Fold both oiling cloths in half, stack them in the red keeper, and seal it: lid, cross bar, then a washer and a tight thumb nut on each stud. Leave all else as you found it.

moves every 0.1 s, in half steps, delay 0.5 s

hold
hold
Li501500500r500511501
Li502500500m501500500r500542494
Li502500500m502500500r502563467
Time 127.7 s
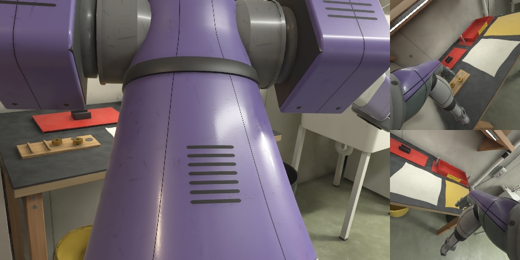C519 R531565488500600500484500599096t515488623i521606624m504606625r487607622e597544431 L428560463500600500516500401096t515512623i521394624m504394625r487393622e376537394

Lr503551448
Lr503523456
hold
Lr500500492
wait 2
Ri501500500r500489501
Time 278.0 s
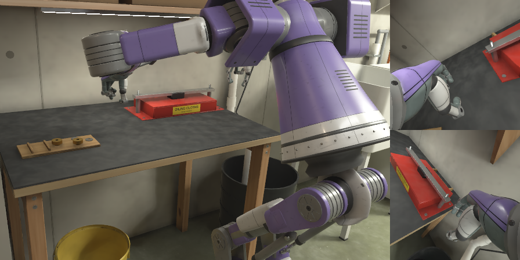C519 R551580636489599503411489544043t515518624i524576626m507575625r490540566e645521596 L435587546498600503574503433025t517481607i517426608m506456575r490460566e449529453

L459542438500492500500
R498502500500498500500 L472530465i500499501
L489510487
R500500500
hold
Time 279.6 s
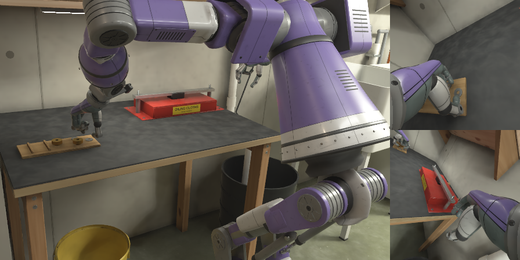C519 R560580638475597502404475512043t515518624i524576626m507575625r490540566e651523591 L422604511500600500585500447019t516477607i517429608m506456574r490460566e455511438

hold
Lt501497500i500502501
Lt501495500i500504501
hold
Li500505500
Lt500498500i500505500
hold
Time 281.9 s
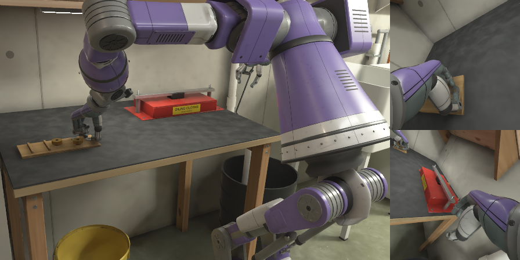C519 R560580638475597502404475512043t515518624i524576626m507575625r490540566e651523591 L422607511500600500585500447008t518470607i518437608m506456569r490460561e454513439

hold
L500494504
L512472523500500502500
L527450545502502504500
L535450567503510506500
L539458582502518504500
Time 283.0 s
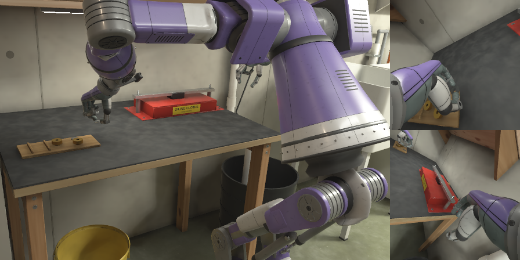C519 R560580638475597502404475512043t515518624i524576626m507575625r490540566e651523591 L427595523497600502582504443009t518470607i518437608m506455565r490458558e454512439

L544478596502530502500
L550480591502530502500
L560484592502532502500
L567490586500532502500
L573494581500532500500
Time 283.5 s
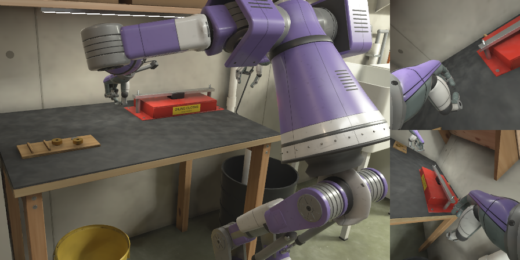C519 R560580638475597502404475512043t515518624i524576626m507575625r490540566e651523591 L439587550496600505563507423009t518470607i518437608m506455565r490458558e450527451

L578498578500532500500e506522580
L580498574500532500500
L580498574500532500500
L578500572500532500500
L582500576500534498500
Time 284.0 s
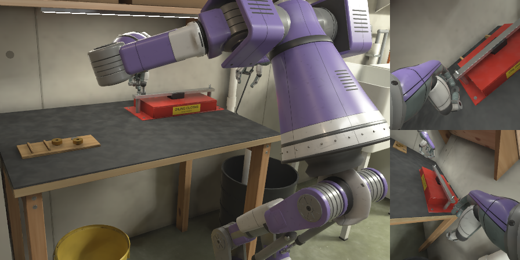C519 R560580638475597502404475512043t515518624i524576626m507575625r490540566e651523591 L455583574496600507538508408009t518470607i518437608m506455565r490458558e448540472

L580500574500532498500
L580498574500532500500e533498585
L580500572500532500500e537492585
L578498574500532500500
L580498574500532500500
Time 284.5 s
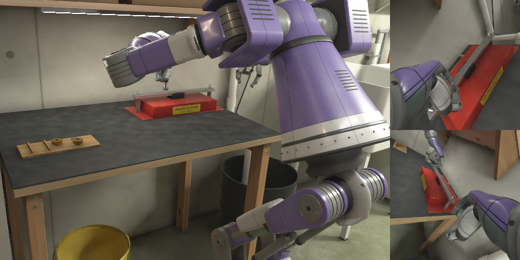C519 R560580638475597502404475512043t515518624i524576626m507575625r490540566e651523591 L477583595499600507508507401009t518470607i518437608m506455565r490458558e452545495

L578500572500530500500
L576500575500530500500
L566504570500526498500
L553506563500518496500
L540510558498512496500
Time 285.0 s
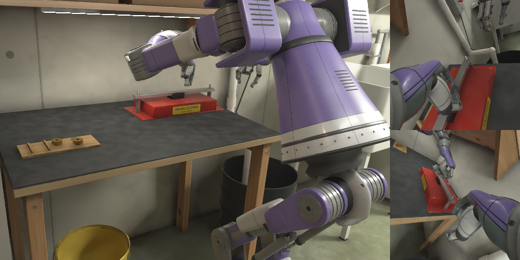C519 R560580638475597502404475512043t515518624i524576626m507575625r490540566e651523591 L499582616501600506476506403009t518470607i518437608m506455565r490458558e462545519

L534510553498510496500e570470551
L519508530
hold
hold
hold
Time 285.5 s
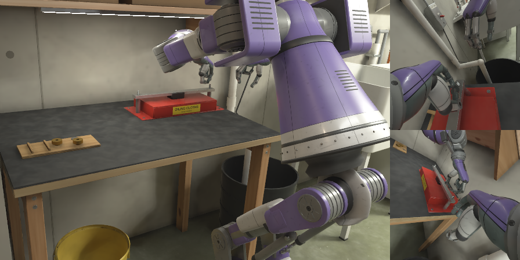C519 R560580638475597502404475512043t515518624i524576626m507575625r490540566e651523591 L517584634504600503455505411009t518470607i518437608m506455565r490458558e481541539

L498502496
L497504494
L497506494
L500508498
L500512500
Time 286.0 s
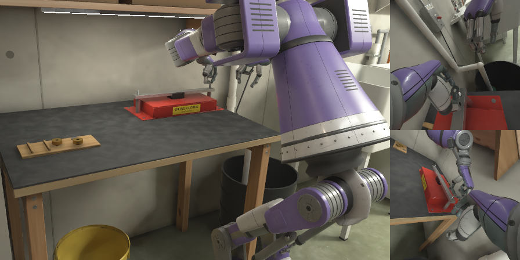C519 R560580637475597502404475512043t515518624i524576626m507575625r490540566e651523591 L521585640505600502452504413009t518470607i518437608m506455565r490458558e491537546

L500514500e500496502
L500518500e500496502
L498516500e500500502
L500512500t499498499i500505497e502502500
hold
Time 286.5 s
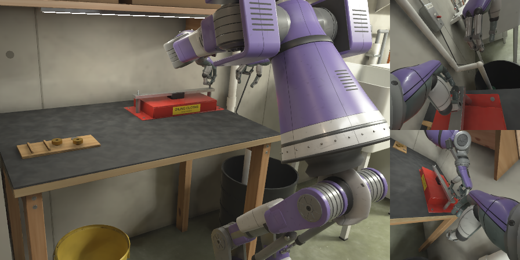C519 R560580638475597502404475512043t515518624i524576626m507575625r490540566e651523591 L520586639505600502452505412009t518470607i518437608m506455565r490458558e489539545

hold
hold
Lt500499500i501503499
Lt501500500i500500501
Lt500501500i500499500
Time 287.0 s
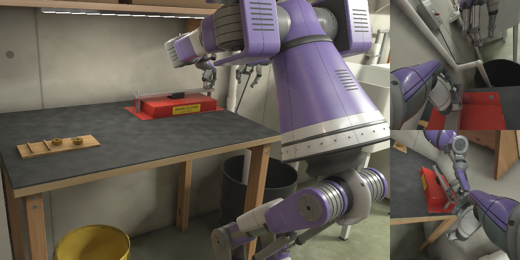C519 R560580638475597502404475512043t515518624i524576626m507575625r490540566e651522591 L520590639505600502452504412009t518470607i518437608m506455565r490458558e490538545

Lt500502500i500498500
Lt499503500i499496500m500500501r500500501
Lt499507501i499492500m500501505r500501504
Lt499505500m500500506r500501505
Lm500500506r500501505
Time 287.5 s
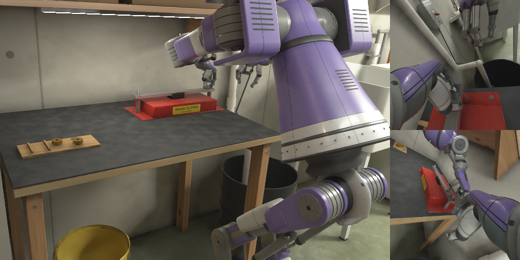C519 R560580638475597502404475512043t515518624i524576626m507575625r490540566e651522591 L520590639505600502452504412009t518470607i518437608m506455565r490458558e490538545

Lt500501499m500500505r500501504
Lt500500499r500501503
L500488500
L500468500r500500501
L487460489500494500500
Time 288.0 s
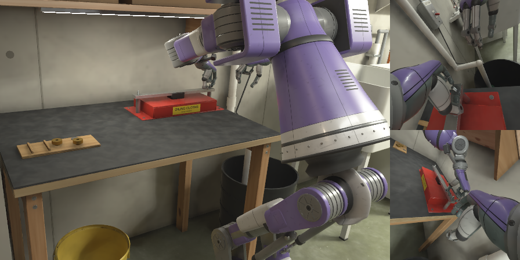C519 R560580638475597502404475512043t515518624i524576626m507575625r490540566e651522591 L520590639505600502452504412019t517477607i517429608m506456570r490459562e490538545

L464466467500484500500
L444482445500476500500
L433494435500470500500e413506433
L426500429500466500500e418504426
L426500427500466502500
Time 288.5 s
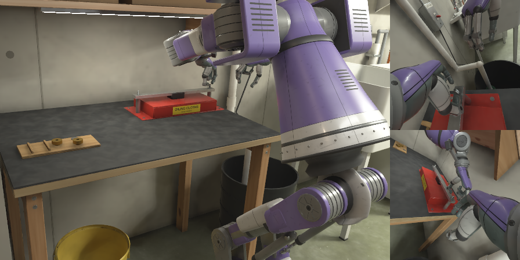C519 R560580638475597502404475512043t515518624i524576626m507575625r490540566e651522591 L520585639505600502452505412020t517477606i517429608m506456574r490460566e489537545

L424500425500466502500
L426500427500466500500
L424500427500466500500
L426502427500466502500e460498424
L424502427500466502500e464494423
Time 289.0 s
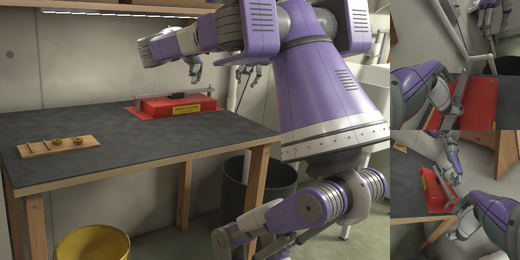C519 R560580638475597502404475512043t515518624i524576626m507575625r490540566e651523591 L503582623504600505477505403020t517477606i517429608m506456574r490460566e468538530

L426500429500466500500e472496426
L427500431500466500500e476494428
L426502429500466502500e480490428
L426502427500466502500
L426500427500466502500
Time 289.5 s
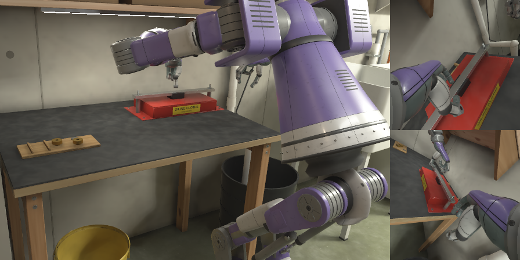C519 R560580638475597502404475512043t515518624i524576626m507575625r490540566e651523591 L482582602500600507510507401020t517477606i517429608m506456574r490460566e454539508

L426502425500466502500
L430504425500466500500
L433508420498468498500
L437512418496472498500e499468430
L439514412496474498500
